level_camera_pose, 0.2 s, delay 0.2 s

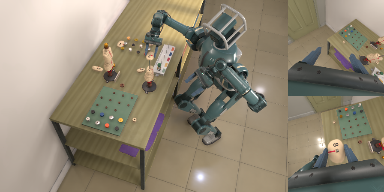R 41 1259 1358, -19 82 -54, -94 0 33, 50. L 260 1188 1012, -70 68 -20, -27 0 96, 91. Base. Camera 1585, 0 78 62, 100 0 0
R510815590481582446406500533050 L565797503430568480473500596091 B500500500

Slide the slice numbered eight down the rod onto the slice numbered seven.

R510818590481582446406500533040
